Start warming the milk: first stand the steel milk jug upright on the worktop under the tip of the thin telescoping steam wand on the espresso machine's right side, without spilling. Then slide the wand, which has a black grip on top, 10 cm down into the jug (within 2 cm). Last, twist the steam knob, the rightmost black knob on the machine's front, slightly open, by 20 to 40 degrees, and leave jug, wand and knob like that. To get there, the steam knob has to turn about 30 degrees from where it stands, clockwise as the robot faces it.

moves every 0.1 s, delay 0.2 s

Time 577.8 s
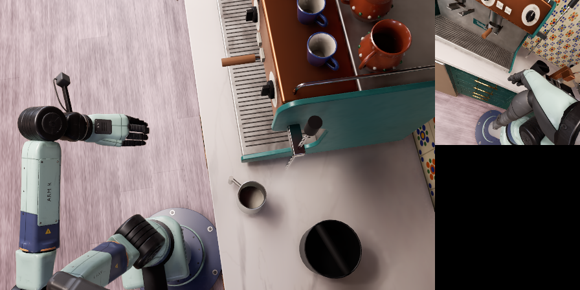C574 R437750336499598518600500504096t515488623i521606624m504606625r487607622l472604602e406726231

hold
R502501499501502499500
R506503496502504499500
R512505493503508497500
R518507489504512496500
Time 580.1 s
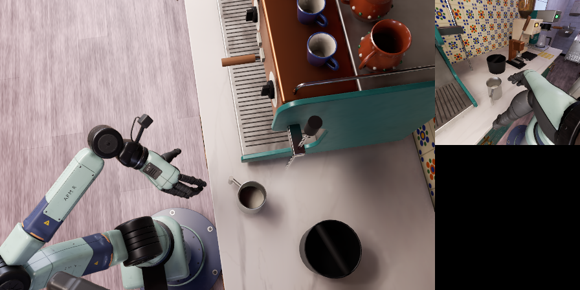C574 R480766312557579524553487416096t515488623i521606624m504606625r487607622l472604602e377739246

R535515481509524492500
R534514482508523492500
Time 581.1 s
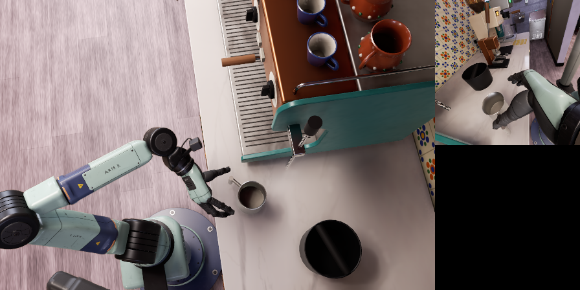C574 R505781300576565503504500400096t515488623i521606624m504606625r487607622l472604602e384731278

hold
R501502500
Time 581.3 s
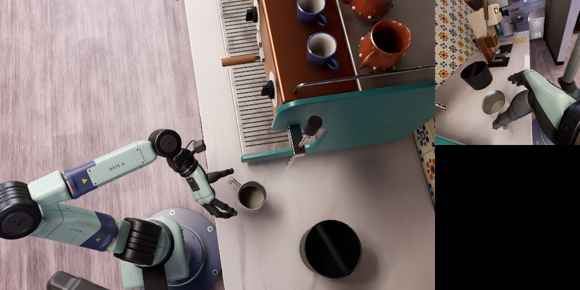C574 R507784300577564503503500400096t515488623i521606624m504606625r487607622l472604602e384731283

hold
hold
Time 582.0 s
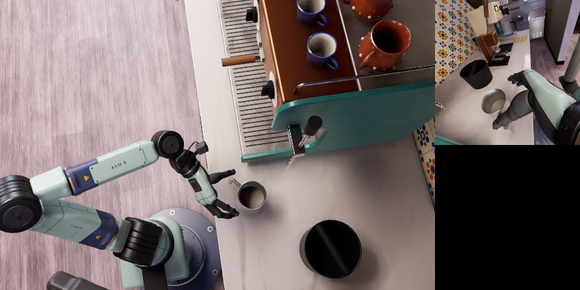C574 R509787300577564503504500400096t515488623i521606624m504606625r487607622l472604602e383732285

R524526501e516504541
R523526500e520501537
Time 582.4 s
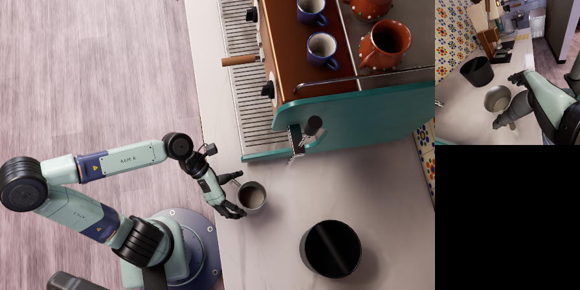C574 R515794301577564502503500400096t515488623i521606624m504606625r487607622l472604602e385734297

R514516500e510508529
R511512500
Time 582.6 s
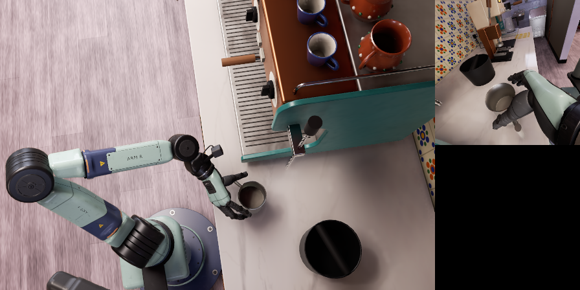C574 R518798301577564502503500400096t515488623i521606624m504606625r487607622l472604602e389734302

hold
R503504501
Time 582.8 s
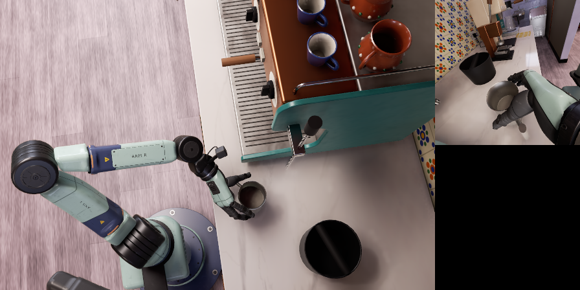C574 R520800301577564503503500400096t515488623i521606624m504606625r487607622l472604602e390736308

hold
Rt500505501i500495501m500494500r500494500l500496502
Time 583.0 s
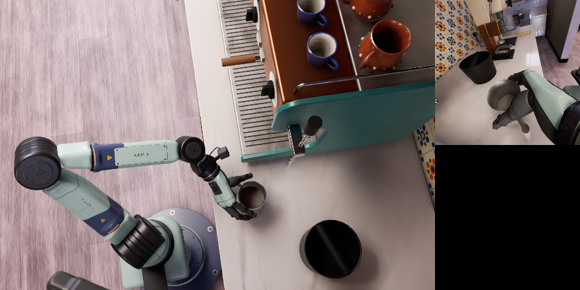C574 R521801301577564503503500400096t515488623i521606624m504606625r487607622l472604602e391736310

Rt500512501i500488501m500488500r500488500l500491505
Ri500501500m500488500r500488500l500492504
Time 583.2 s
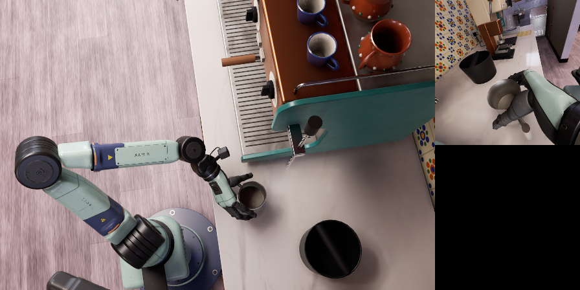C574 R521802301577564503503500400096t515488623i521606624m504606625r487607622l472604602e392736310

Rt500513500m500488500r500488500l500494503
Rt500512500m500488500r500488500l501492503
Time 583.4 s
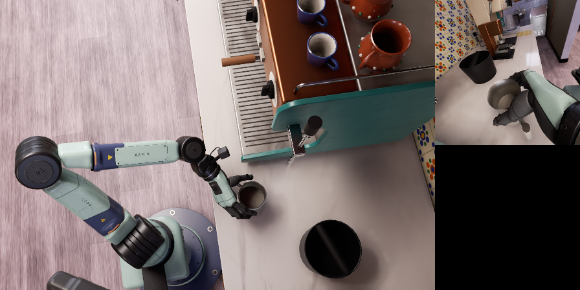C574 R521802301577564503503500400087t515496624i521598625m504598625r488598622l472598605e392736310

Rt500504501i500493502m500501500r500499500l500498501
Rt501514501i500486503m500499500
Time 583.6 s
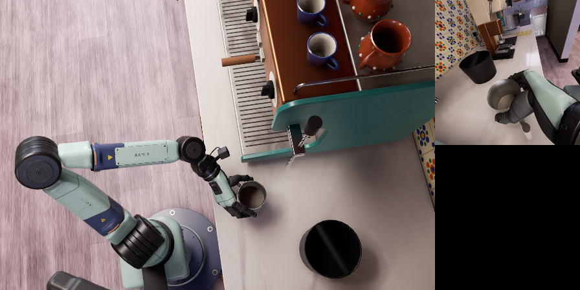C574 R521802301577564503503500400081t515503624i521605624m504592625r488591622l472595607e392736310

Rt501530498i499481503m500495500l500502499
Rt502541494i500481502m500491500r500501500
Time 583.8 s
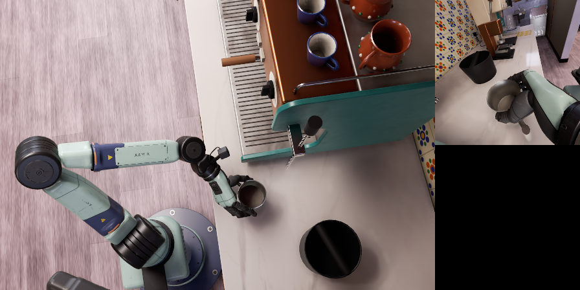C574 R521802301577564503503500400078t515504624i521603625m504591626r488588622l472591608e392736310

Ri500485501m500493499r500496500
Rt502541493i500484500m500493499r500495500l500499500
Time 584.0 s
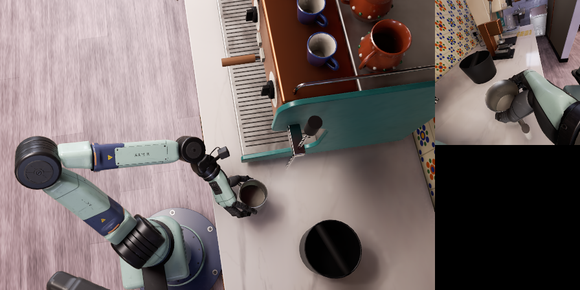C574 R521801301577564503503500400074t515504625i520596627m504590626r487592622l472593608e392736310

Rr500495500
Rt502539493m500491499r500503500
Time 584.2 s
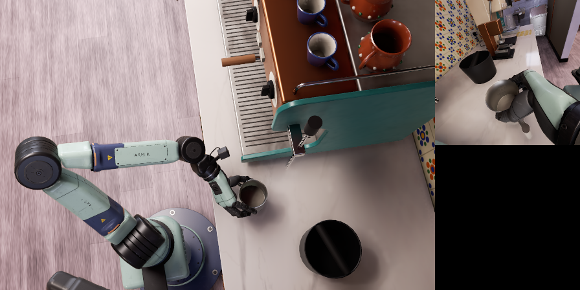C574 R521801301577564503503500400073t515505625i521596627m504590626r487591622l472593607e392736310

Rt502536494m500487500r500502500
Rt501534493m501486499r500499500
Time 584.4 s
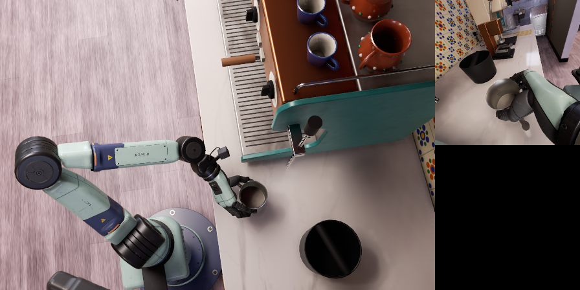C574 R521802301577564503504500400070t515508625i520593627m504593625r487588622l472592608e392736310

R500499500r500493500
R501495500
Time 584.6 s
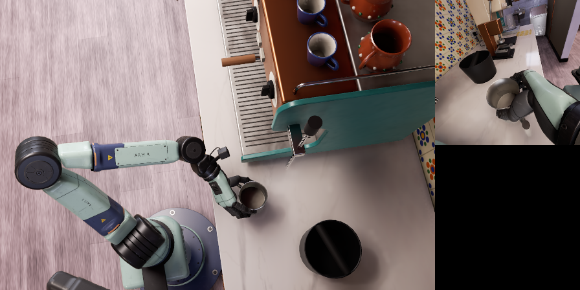C574 R521802301577564503503500400069t516510625i520594626m504594625r487591622l472592608e392736310

R502490501t501533494m500485499r500497500
R505484503500498500500r501500500
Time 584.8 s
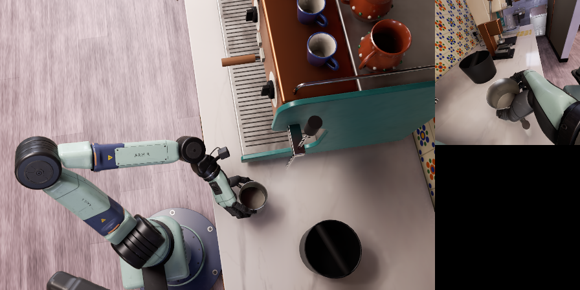C574 R521802301577564503503500400069t515510625i520594626m504594625r487589622l472592608e392736310

R508482505500496500500
R513485508500492500500r500497500
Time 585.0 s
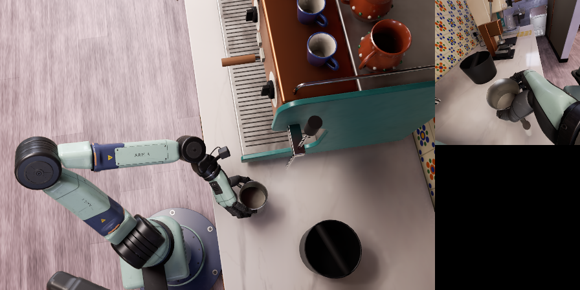C574 R522800301577564503503500400069t514510625i520594626m504594625r487590622l472592608e392736310

R518490510500488500500r500495500
R523496513500485500500
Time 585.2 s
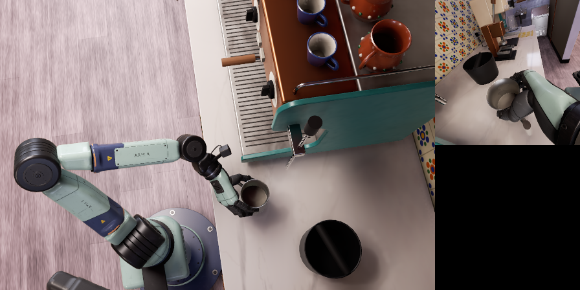C574 R523798302576564504506500400069t514510625i520594626m504594625r488590622l472592608e392735309

R525499514500484500500t503534494r500497500
R526500514500484500500
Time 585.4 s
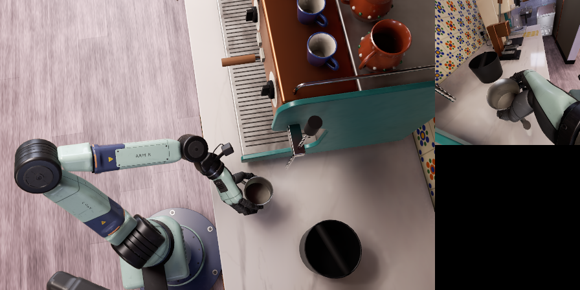C574 R526796304576564509512500401069t514510625i520594626m504594625r487590622l472592608e393734308

R525500514500484500500
R524500513500484500500
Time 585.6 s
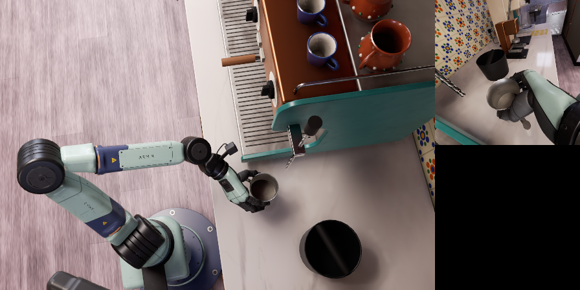C574 R529796305575564514519500402069t514510625i520594626m504594625r487590622l472592608e396732307

R522500513500485500500
R520501512500487499500
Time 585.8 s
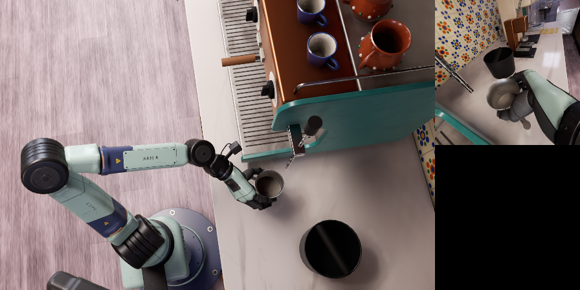C574 R533796308574565521527500404069t514510625i520594626m504594625r487590622l472592608e398730307

R519502511500489499500
R518503510
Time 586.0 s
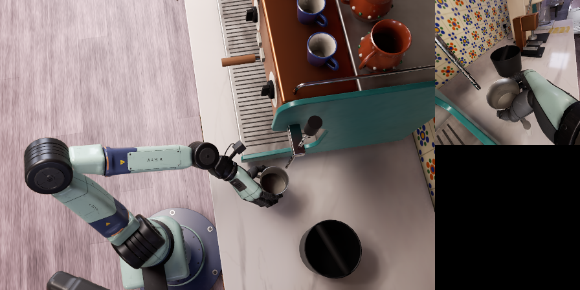C574 R537797311571565528537500407069t514510625i520594626m504594625r487590622l472592608e401729306

R517504510500495500500
R515505509t504534494i501487502r500498500
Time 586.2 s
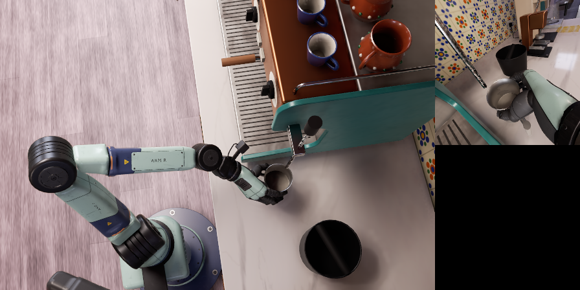C574 R539797312570564531541500409069t514510625i520594626m504594625r487590622l472592608e404728307

R512504508
R507503505e510499505
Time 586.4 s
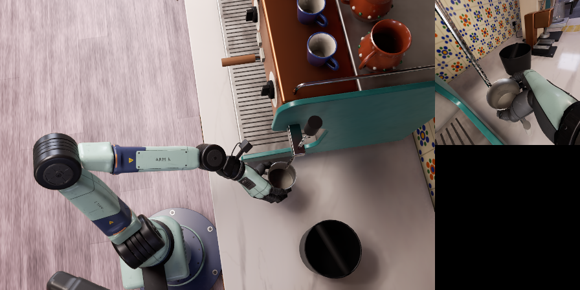C574 R543798314569564534544500410069t514510625i520594626m504594625r487590622l472592608e407728309

hold
hold
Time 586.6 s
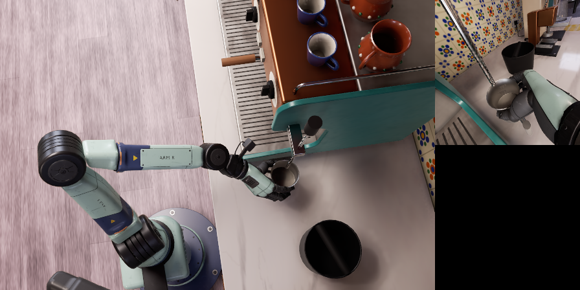C574 R545799315569564534545500411069t514510625i520594626m504594625r487590622l472592608e409728311

hold
hold
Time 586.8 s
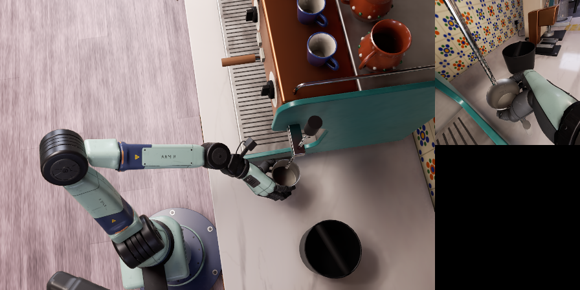C574 R545799316569564534545500411069t514510625i520594626m504594625r487590622l472592608e410727311

R500502500
R500506500
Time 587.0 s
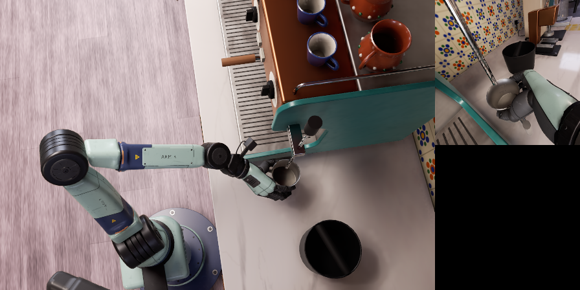C574 R545799316569564534545500411069t514510625i520594626m504594625r487590622l472592608e410727311

R500507500
R500507500
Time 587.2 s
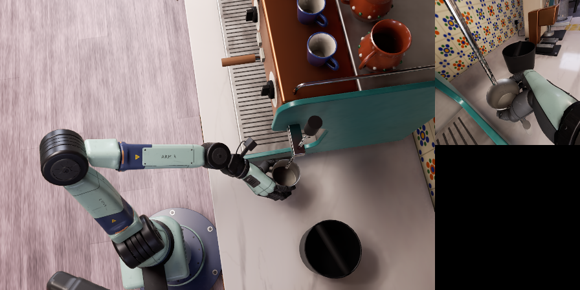C574 R545799316569564534545500411069t514510625i520594626m504594625r487590622l472592608e410727311

hold
hold
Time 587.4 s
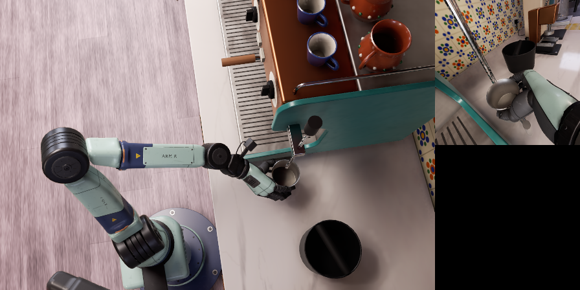C574 R545801316569564534545500411069t514510625i520594626m504594625r487590622l472592608e411728312

hold
hold
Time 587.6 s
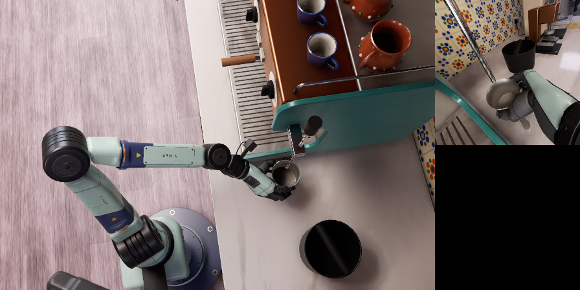C574 R545801316569564534545500411069t515510625i520594626m504594625r487590621l472592608e411728313

Rt501517499i501493501m500493500r500499500
Rt499500500i500499500m500499500r500501500
